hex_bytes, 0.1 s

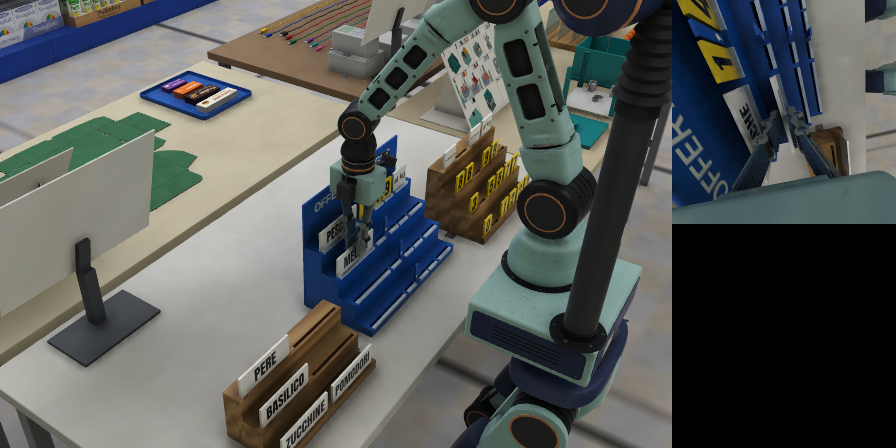R 47 893 1209, 0 100 0, 82 0 -57, 14. Base. Camera 1049, 0 57 82, 100 -1 0

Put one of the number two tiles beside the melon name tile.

809802760800800800E60800800800
